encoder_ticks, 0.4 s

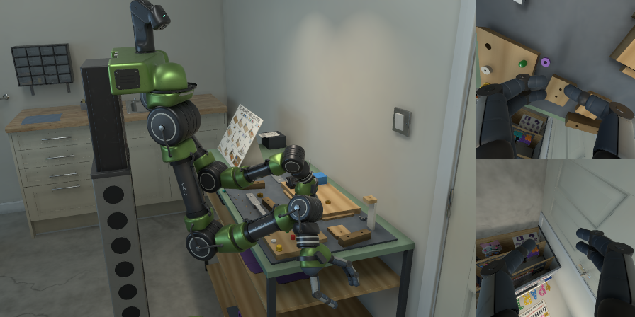R joints 38 6 117 -32 -106 -53, 445 -576 78, 53 -42 -74, 85 32 42, 63, tips 0 -41 145, 12 40 146, -12 40 146. L joints -44 31 86 -28 -97 -124, 523 -154 72, -9 -9 -99, 94 32 -12, 23, tips 0 20 130, 12 -19 131, -12 -20 131. Torso joints 585. Base. Camera -30 -1375 778, 24 91 -34, 96 -26 -3
2479,2121,3377,1688,840,1447,63,0,-41,145,12,40,146,-12,40,146,1551,2396,3029,1726,946,632,23,0,20,130,12,-19,131,-12,-20,131,585,0,0,2048

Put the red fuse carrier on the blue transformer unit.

2477,2122,3377,1687,840,1448,64,0,-41,145,12,40,146,-12,40,146,1431,2398,3026,1653,911,668,23,0,20,130,12,-19,131,-12,-19,131,585,0,0,2048
